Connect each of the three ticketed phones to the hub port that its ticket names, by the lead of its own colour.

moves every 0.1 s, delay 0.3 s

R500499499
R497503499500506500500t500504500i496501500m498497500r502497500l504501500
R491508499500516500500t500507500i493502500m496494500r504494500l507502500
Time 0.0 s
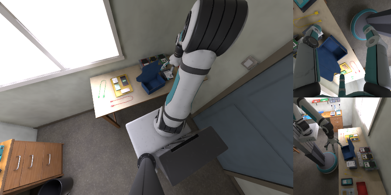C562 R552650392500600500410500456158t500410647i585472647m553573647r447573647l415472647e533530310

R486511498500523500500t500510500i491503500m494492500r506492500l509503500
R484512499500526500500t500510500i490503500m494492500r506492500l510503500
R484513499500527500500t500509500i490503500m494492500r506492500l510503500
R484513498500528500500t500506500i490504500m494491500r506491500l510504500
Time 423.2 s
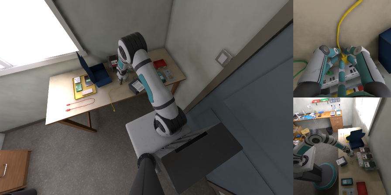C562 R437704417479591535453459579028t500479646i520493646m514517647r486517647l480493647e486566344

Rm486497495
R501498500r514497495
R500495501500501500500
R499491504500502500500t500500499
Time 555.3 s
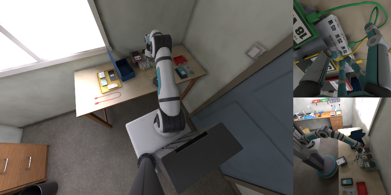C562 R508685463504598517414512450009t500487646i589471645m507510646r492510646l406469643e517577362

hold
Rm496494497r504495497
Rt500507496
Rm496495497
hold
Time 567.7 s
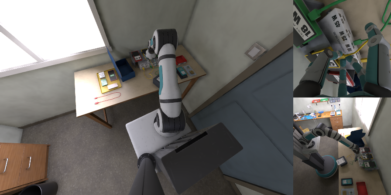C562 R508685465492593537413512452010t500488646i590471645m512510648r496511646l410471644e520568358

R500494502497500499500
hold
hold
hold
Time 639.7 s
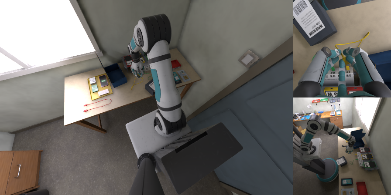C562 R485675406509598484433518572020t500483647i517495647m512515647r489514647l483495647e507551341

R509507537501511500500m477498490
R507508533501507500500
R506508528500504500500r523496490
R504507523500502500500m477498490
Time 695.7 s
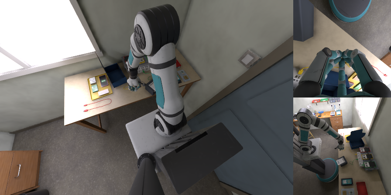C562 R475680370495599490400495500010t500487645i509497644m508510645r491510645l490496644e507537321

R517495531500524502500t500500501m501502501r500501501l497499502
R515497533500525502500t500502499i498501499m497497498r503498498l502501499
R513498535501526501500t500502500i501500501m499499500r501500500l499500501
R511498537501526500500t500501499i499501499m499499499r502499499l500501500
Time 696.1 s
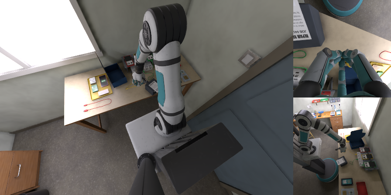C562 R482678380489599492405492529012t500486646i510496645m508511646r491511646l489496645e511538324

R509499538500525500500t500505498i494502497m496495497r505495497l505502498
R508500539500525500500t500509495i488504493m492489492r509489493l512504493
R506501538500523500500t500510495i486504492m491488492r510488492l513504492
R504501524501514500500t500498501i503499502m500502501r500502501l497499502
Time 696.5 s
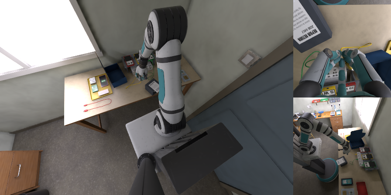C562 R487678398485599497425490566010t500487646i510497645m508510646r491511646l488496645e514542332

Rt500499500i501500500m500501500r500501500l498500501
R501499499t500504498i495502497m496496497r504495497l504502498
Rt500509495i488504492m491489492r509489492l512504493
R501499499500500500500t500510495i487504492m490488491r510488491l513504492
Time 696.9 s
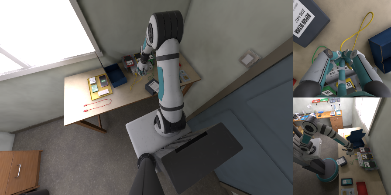C562 R489679409485599501442490581011t500487646i510496646m508510646r491511646l489496646e515545337

Rt500509495
hold
hold
R500499497500498500500
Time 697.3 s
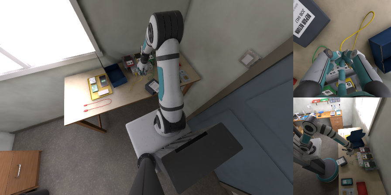C562 R489678409485599501442490581006t500489645i508497644m507508645r493509645l492497644e515545337

R500500494500496500500
R500500491500494500500
R499499490500493499500
R499498488499492499500
R499499486499490499500
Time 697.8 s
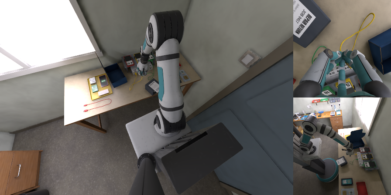C562 R488679407485599500439490578006t500489645i508497644m507508645r493509645l492497644e515545336

R499500483499488499500
R498500480499486499500
R497500476499484498500
R495499474499481498500
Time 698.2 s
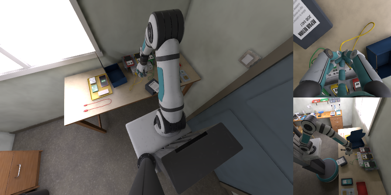C562 R488679402487599498428492569006t500489645i508497644m507508645r493509645l492497644e514543334

R494500471498479498500
R493501470498477498500
R490501469499475498500
R487501469498474498500
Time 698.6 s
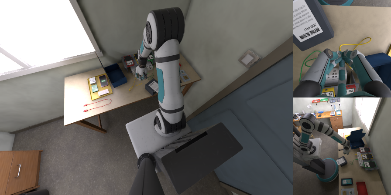C562 R486679392491599493413495549006t500489645i508497644m507508645r493509645l492497644e512541330

R484501469498474499500
R482503470498474500500
R479504472499473500500
R477505474499474500500
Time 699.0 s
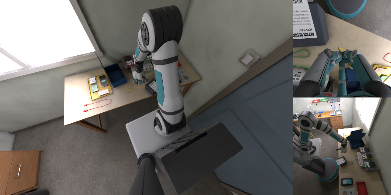C562 R481680379497599488401499513006t500489645i508497644m507508645r493509645l492497644e508539325

R475505475500475499500
R476506475501475499500
R476508475503475498500
R478510476504476497500
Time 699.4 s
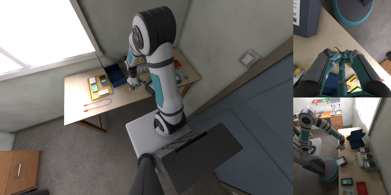C562 R471682367503599487403499474006t500489645i508497644m507508645r493509645l492497644e502539322

R480511477506478495500
R481512478508478494500
R482513477510479493500
R484514478512479492500
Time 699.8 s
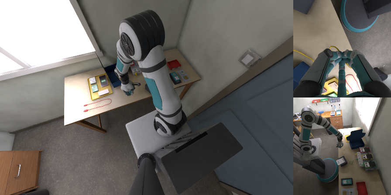C562 R461686357511599494419506441006t500489645i508497644m507508645r493509645l492497644e493540317

R487514478513480491500
R488515479515480491500
R489515481517481491500
R490515482518481491500
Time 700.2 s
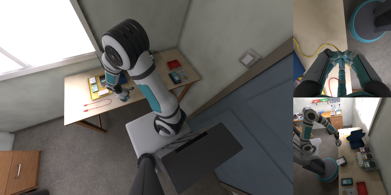C562 R454692348522596515444525421006t500489645i508498644m507508645r493509645l492497644e481544310

R491515483519482491500
R492515485520483492500
R494515487520485493500
R495515488520488494500
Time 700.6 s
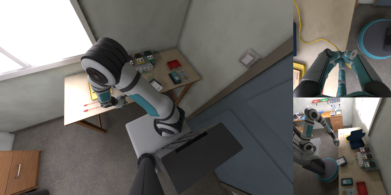C562 R449698341527585545473552419006t500489645i508498644m507508645r493509645l492497644e467552300

R497514490520491496500
R498513492520493498500
R500512495518496500500
R502512497516500502500
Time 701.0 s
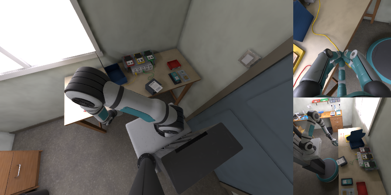C562 R446704337524567570493573432006t500489645i508498644m507508645r493509645l492497644e456563291

R503511498514503505500
R503510499513504506500
R503508500512504506500
R503507501510505507500
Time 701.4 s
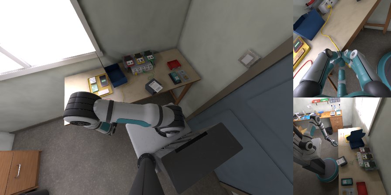C562 R445709335520546587497589454006t500489645i508498644m507508645r493509645l492497644e446579281

R504506502508505507500
R504505502507504506500
R503505501506504504500
R502504501506503504500
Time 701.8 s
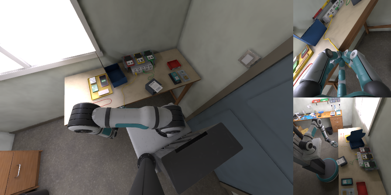C562 R446713335523530593484595473006t500489645i507497644m507508645r493509645l492497644e442593278

R502503501505502503500
R502502501503502502500
hold
hold
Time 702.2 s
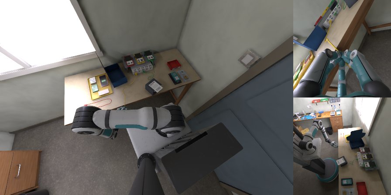C562 R447715336525523594477596483006t500489645i507497644m507508645r493509645l492497644e441599278

hold
hold
hold
R501500500
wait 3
R501500501501500501500
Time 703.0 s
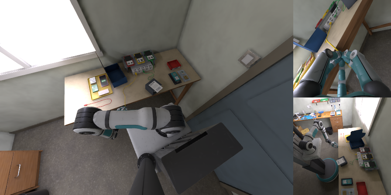C562 R448715336527522594476596485006t500489645i507497644m507508645r493509645l492497644e441600278

R502501501502501502500
hold
hold
hold
Rt500506496i492503494m493492493r507492493l508503494
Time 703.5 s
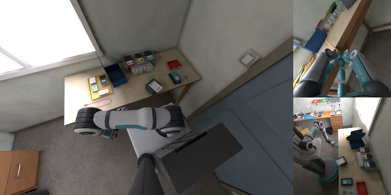C562 R448716336527520594474596487006t500489645i507497644m507508645r493509645l492497644e440601278

Rt500498499i501500499m499499498r501499498l499500499
Rt500489501i512496502m505508501r495508501l488496502
Rt500486502i516495503m507511502r493511502l485495503
Rt500487502m507512502r493511502
Rt500493501m505507501
Rt500499500i503499500m502503500r498503500l492498502
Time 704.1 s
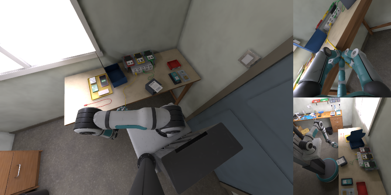C562 R448716336527520594474596487016t500483645i513495645m509512645r490512645l486495645e440601278

Rl491498502
Rr501499500
Rl490497503
Rl489497503
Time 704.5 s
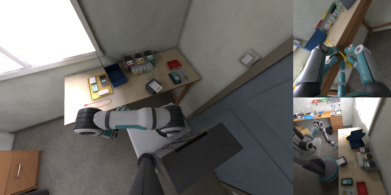C562 R448716336527520594474596487035t500475647i523492647m515521647r485521647l481494645e440602278

hold
Rl488497504
Rl488497504
Rl487497504
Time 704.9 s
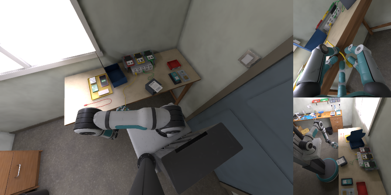C562 R448716336527520594474596487034t500475647i523492646m515521647r486520647l480493645e440602278

R500499502500502501500l487496505
R500500501500506501500l486496505
R501501502500508502500
R501501503500507502500l486496505
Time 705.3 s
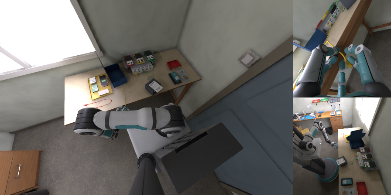C562 R448716336528520594474596487034t500475647i523492646m515521647r486520647l479493645e440602278

R502501504500505501500
Rl487496504
hold
hold
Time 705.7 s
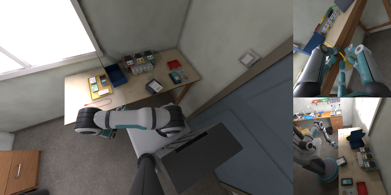C562 R448716336535520591471595490034t500475647i523492646m515521647r486520647l477492646e440602279

hold
R501500504500498501500l486497504
R501501504500495501500
R502501504500494500500l486498504
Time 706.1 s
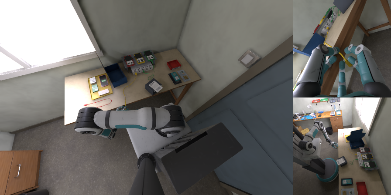C562 R449716336535520591471595490034t500475647i523492646m515521647r486520647l477492646e440603279

R502501504500495500500
R502501504500497500500
R502501504
Rl486500504
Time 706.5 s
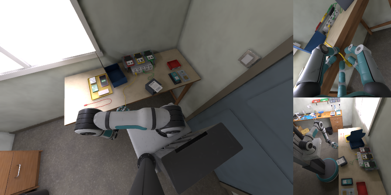C562 R449717336528519594471595489034t500475647i523492646m515521647r486520647l477491646e440603278

hold
Rl486501504
hold
Rl487502504
